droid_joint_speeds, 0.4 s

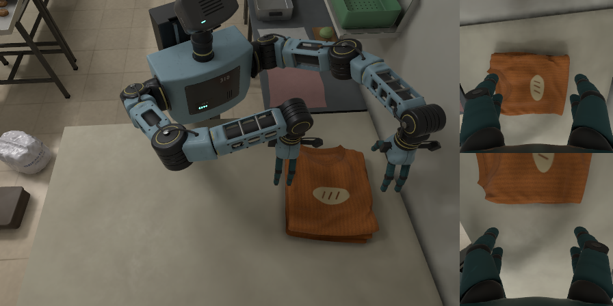R joints 107 2 -83 74 -75 101 -73, 436 66 240, 0 0 -100, 85 -52 0, 112, tips 18 -66 131, 19 66 131, -19 66 131, -19 -66 131. L joints 116 30 -107 47 -76 101 -16, 604 312 262, 4 6 -100, 86 -52 0, 112, tips 19 66 131, 19 -66 131, -19 -66 131, -19 66 131. Torso joints 621. Base. Camera 745 -281 1023, -45 25 -86, 48 88 0

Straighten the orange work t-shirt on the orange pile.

done
